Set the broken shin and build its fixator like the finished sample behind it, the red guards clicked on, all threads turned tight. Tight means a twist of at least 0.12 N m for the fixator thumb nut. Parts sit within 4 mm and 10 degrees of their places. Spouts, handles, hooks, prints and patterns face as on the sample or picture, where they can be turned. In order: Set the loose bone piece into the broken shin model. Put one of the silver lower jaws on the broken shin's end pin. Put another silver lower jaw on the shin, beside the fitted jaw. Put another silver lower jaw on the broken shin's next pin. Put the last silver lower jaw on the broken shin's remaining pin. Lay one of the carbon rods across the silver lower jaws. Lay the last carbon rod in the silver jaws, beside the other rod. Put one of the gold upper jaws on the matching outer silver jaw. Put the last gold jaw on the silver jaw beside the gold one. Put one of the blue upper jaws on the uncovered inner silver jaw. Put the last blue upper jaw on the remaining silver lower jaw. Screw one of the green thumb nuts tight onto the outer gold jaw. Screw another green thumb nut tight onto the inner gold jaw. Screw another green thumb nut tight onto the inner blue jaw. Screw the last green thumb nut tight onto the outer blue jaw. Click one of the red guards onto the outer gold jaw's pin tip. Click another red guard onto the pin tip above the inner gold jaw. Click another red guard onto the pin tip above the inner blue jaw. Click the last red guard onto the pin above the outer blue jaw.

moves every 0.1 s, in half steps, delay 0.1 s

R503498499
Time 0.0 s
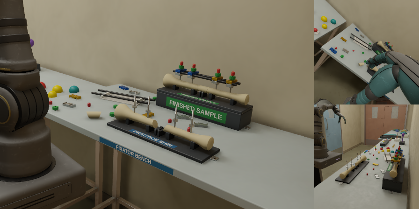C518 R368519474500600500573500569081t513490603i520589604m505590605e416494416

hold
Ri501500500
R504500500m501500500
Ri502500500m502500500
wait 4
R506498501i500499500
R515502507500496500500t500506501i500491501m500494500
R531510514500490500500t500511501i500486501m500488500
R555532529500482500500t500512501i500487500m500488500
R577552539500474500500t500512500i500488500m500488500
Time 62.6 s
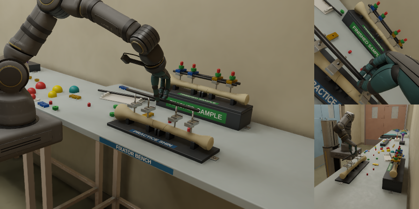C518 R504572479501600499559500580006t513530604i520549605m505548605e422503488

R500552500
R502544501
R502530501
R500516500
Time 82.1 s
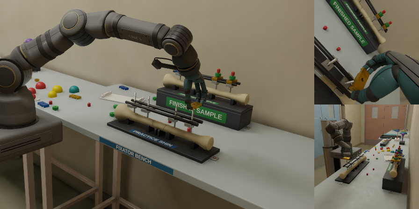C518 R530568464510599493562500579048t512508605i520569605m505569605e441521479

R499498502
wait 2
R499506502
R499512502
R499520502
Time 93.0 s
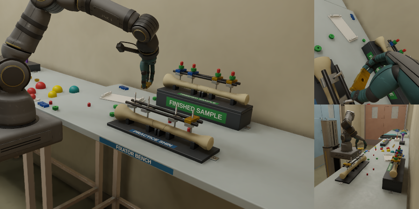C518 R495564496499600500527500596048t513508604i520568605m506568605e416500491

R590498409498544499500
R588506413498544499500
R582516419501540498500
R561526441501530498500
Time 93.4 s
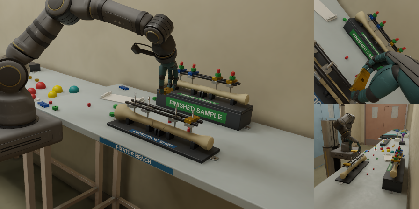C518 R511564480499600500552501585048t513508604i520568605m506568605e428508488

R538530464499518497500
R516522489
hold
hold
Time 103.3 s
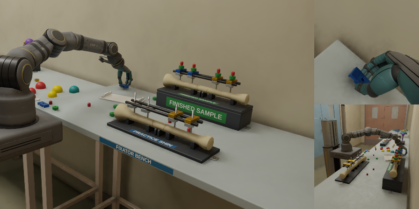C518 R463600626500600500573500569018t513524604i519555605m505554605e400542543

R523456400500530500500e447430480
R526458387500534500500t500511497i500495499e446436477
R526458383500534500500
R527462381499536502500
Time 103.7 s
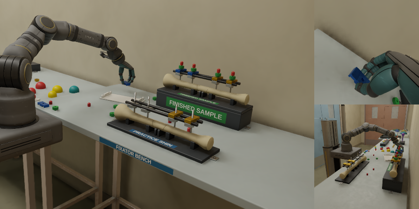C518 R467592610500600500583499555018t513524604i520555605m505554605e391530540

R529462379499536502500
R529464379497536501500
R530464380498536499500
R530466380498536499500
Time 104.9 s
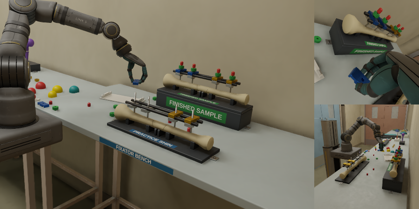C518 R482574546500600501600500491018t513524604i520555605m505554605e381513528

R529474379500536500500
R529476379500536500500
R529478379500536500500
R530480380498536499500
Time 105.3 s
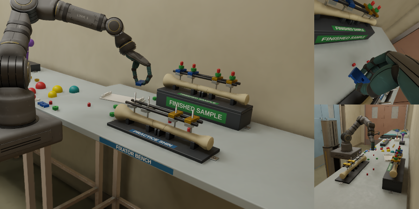C518 R488569524500600501595500469018t513524604i520555605m505554605e384512527

R530484380498536499500
R529490382498534499500
R526498392499532502500
R519508418499524502500
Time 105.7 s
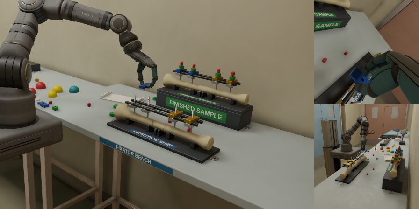C518 R493566502500600500586500448018t513524604i520555605m505554605e392511526

R513514447500516500500
R506512475498508499500
hold
R501502498
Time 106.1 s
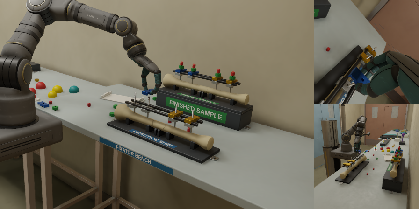C518 R496568490500600500579500438018t513524604i520555605m505554605e399512526

hold
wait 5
R501500503
hold
hold
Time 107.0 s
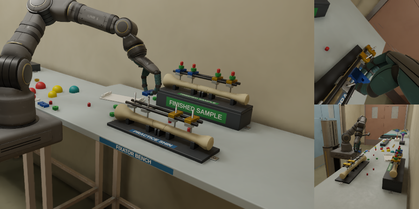C518 R496568490500600500579500438018t513524604i520555605m505554605e399512526

hold
R500504500e501506505
R500512500
R500520500
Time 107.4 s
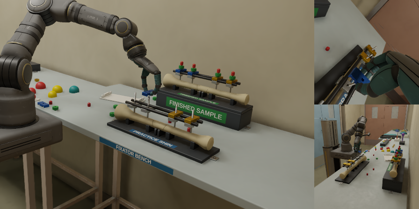C518 R496569490500600500579500438018t513524604i520555605m505554605e399512526

R500528500
R500538500
R500546500
R502540501
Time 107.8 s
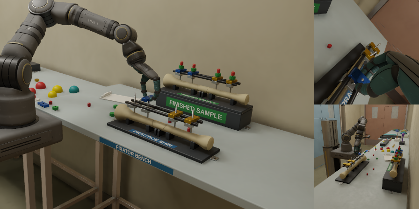C518 R496575490500600500579500438018t513524604i520554605m505554605e399514527

R502528501
R500516500
hold
hold
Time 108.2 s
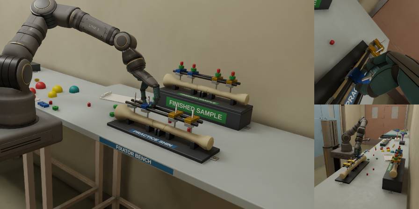C518 R496580491500600499579500438018t513524604i520554605m505554605e401515528

hold
Rt500505499i500497499m500497499
R503502499t500499500i500499500m500499500
Ri500501500m500501500
Rt500499500i500502500m500502500
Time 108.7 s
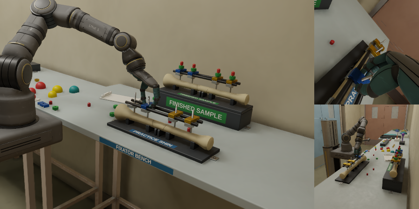C518 R496580490500600500579500438020t513522605i520554605m505554605e401515528

R500500500t500499500i500503500m500503500
R500496500t500498500i500504500m500503500
R500484500t500496500i500504500m500505500
R502468501t500497500
R502444501i500502500
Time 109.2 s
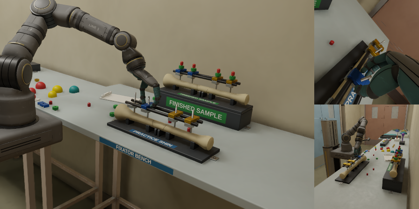C518 R496578490500600500579500438028t512519605i520559605m505559605e401515528

R500428500
R500432500
R501450498
R503472499
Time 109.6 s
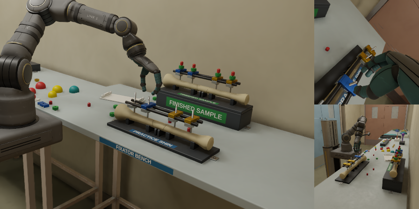C518 R496567491500600500579500438030t512518605i520561605m505561605e398512526

hold
hold
hold
B500499500
B499491500
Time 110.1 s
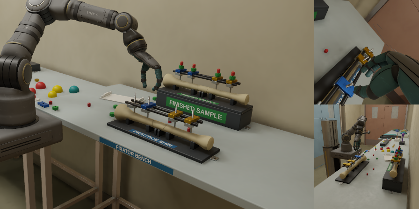C518 R496564490500600500579500438030t512518605i520561605m505561605e398512526

B498478500
B496462500
R505502496 B495451500
B494444500
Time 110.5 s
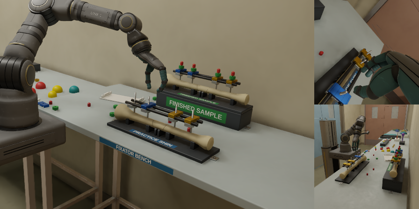C518 R501564485500600499579499438030t512518605i520561605m505561605e404512520

B494443500
B494448500
B495458500
B497472500
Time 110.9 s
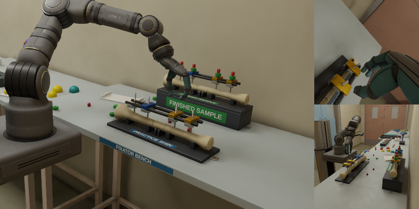C518 R519564468500600500579500438030t512518605i520561605m505561605e421512504

R498498503 B499488500
hold
hold
hold
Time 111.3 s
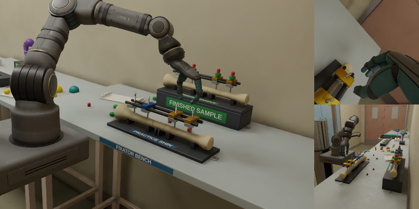C518 R524564463500600500579500438030t512518605i520561605m505561605e426512498

hold
hold
hold
R496496514500494500500t500498500i500502500m500502500
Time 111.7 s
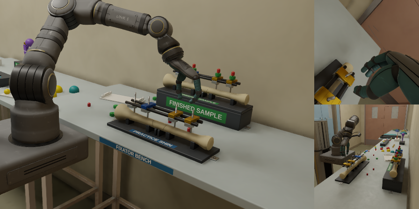C518 R523564463500600500579500438030t512518605i520561605m505561605e426512499

R491494530500486500500t500492500i500508500m500508500
R482498552500472500500t500487500i500513500m500513500
R475502569500462500500t500486500i500513500m500513500
R470506577500458500500
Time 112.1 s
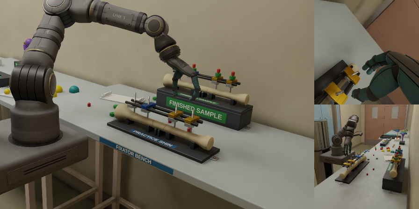C518 R521564470500600499585500448049t512509605i520571605m505571606e422511498

R466508580500456500500
R465510577502456501500
R463512576502456501500
R461514572500456500500
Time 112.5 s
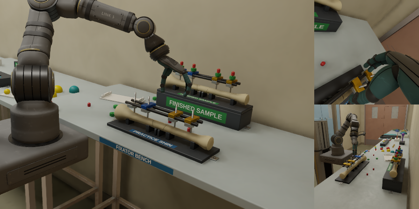C518 R515565484500600500596500473062t512502605i520576605m505577606e412507494

R459514571500456500500
R458514570499456502500
R457514567501456503500
R455514564502456501500
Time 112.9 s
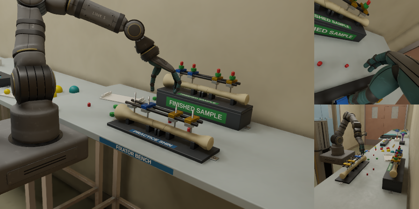C518 R507568497500600499600500501062t512502605i520576605m505577606e405503487

R453514563502454501500
R450516559500454500500
R450516559500456500500
R447516557502456501500
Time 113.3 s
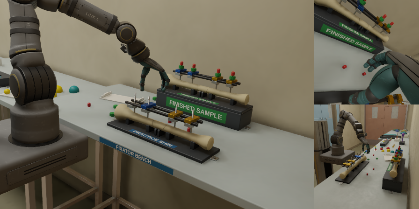C518 R497571508500600499596500529062t512502605i520576605m505577606e402499478

R446516554501456503500
R446516551499456502500
R444516550500456500500
R441516548500456500500
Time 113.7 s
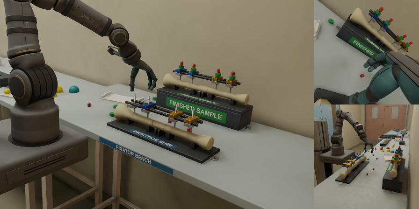C518 R487574518500600499584500554062t512502605i520576605m505577606e402497471

R440516545502456501500
R438516544502456501500
R436516541502456501500
R434516540500456500500
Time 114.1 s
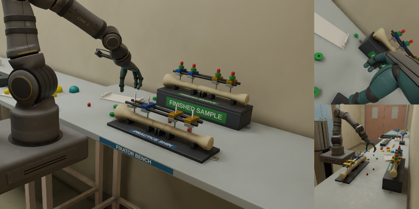C518 R475577526500600500565500576062t512502605i520576605m505577606e403495465

R433518537499456502500
R432518536499456502500
R428516534501456503500e502500497
R428516531502456501500e497500501
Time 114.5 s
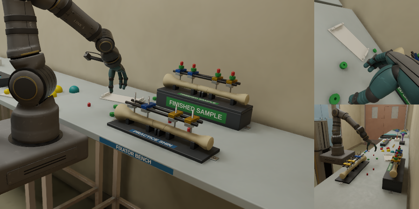C518 R462580533500600499542500591062t512502605i520576605m505577606e405494461

R427516528502456501500
R423518526500454500500
R422518525500454500500e507500500
R418518523500456500500
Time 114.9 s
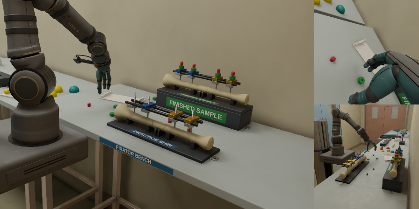C518 R448583538501600500514500599062t512502605i520576605m505577606e405494461

R419518521501456503500
R417518518501456503500
R416518515499456502500
R413518513500456500500
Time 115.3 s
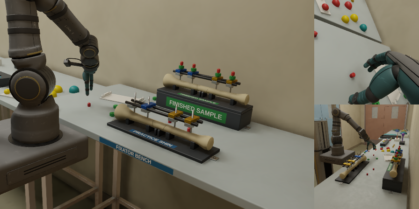C518 R433587541500600500486500599062t512502605i520576605m505577606e407494461

R411518512500456500500
R410520509502456501500
R409520508501456503500
R408520505499454502500
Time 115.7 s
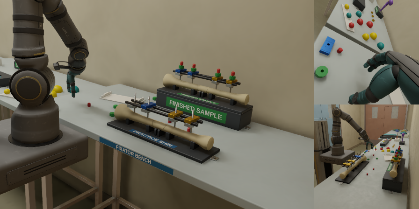C518 R416590543501600500460500592062t512502605i520576605m505577606e412494462

R406520504499454502500e576510525
R406520501500456500500e567514536
R407522500500458500500e557518544
R424520498502466501500e549520543
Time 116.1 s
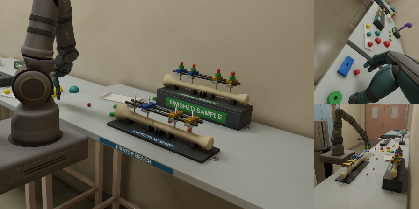C518 R399594543501600500435501576062t512502605i520576605m505577606e425495466

R447518498502476501500e535518535
R471510499e520512521
hold
hold
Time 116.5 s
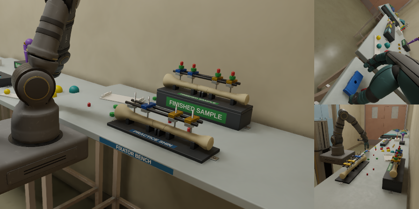C518 R389597543501600500425500567062t512502605i520576605m505577606e432498473

R503498499499500502500
hold
hold
hold
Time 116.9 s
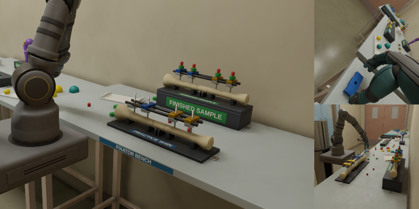C518 R389597543500600500425500567062t512502605i520576605m505577606e433498473

R503508499
R504516500
R504522500500498500500
R504524500t500502500i500497500m500497500
R503522499t500505500i500495500m500495500
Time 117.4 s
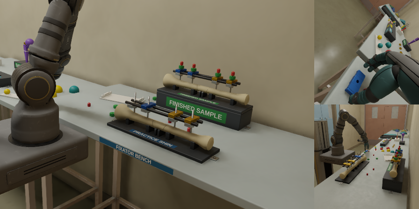C518 R389599543500600500425500566062t512502605i520576605m505577606e434500475

R501520498i500495500
R501512498t500504500i500495500m500495500
Rt500504500i500495500m500495500
R502500501t500504500i500495500m500495500
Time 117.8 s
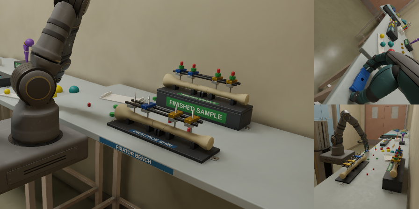C518 R389603543500600500425500566052t512506605i520571605m505571606e437502478

Rt500499500i499500500m500495500
Rt500503500i499499500m500499500
Rt501508500i499497500m500498499
Rt501513500i500495500m500496499
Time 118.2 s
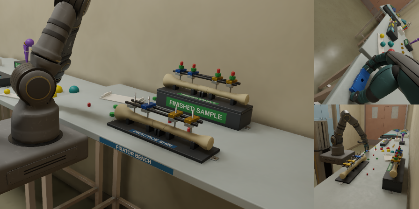C518 R389603543500600500425500566050t512506605i520569605m505568606e437502478

R503498499
R503484499t500511499i500494499m500494499
R507470500500502500500
R527454498500510500500
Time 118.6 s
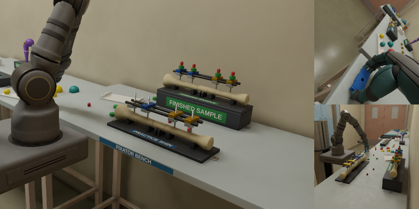C518 R390602543500600500425500566048t513508605i520568605m506569605e437501477

R551448496500518500500t501511499
R577450493500528500500e475476429
R590456491500532500500
R599460487500536500500e486488433
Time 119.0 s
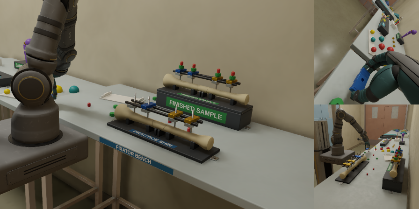C518 R399593542500600500434500575048t512508605i520568605m506568605e432497467

R603462485500538500500e498494433
R607462481500540500500
R609462477500542500500
R610464473500544500500
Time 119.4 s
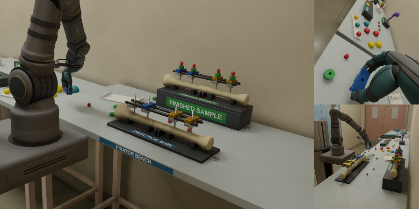C518 R417586540500600500453500588048t513508605i520568605m506568605e431495455

R609464470500544500500
R607466466498544499500
R603466464498544499500
R599470460498544499500
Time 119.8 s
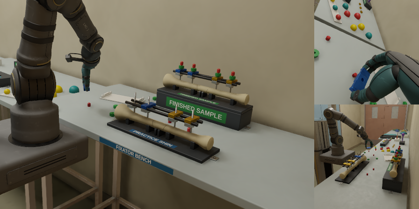C518 R437580534500600500479500598048t513508605i520568605m506568605e430496443

R597470456500544500500
R594472452500544500500
R589472449500544500500
R586474447500544500500
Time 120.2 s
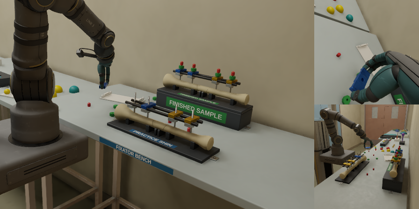C518 R454574526500600500507500600048t513508605i520568605m506568605e425497436

R582476442498544499500
R581478439498544499500
R579478435498544499500
R574482432500544500500
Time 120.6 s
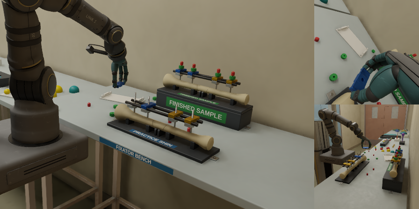C518 R469570516500600500534500594048t513508605i520568605m506568605e419497432

R571486429500542500500
R561492434500538500500
R547502449498528499500
R529508468498518499500
